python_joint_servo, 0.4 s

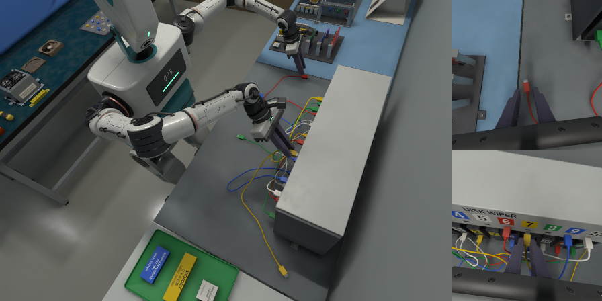R joints 116 11 -113 88 82 -66 81, 599 -19 185, 56 -1 -83, -1 -100 0, 16. L joints 69 84 -76 100 77 -66 28, 478 503 53, 34 6 -94, 18 -98 0, 30. Torso joints 318. Base. Camera 712 -481 968, -33 41 -85, 88 46 -13
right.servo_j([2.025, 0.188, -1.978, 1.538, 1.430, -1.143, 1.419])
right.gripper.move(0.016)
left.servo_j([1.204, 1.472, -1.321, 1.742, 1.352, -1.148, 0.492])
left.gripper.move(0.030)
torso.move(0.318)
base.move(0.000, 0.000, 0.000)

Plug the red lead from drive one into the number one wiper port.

right.servo_j([2.005, 0.179, -1.974, 1.484, 1.434, -1.133, 1.369])
right.gripper.move(0.000)
left.servo_j([1.153, 1.422, -1.345, 1.670, 1.337, -1.074, 0.465])
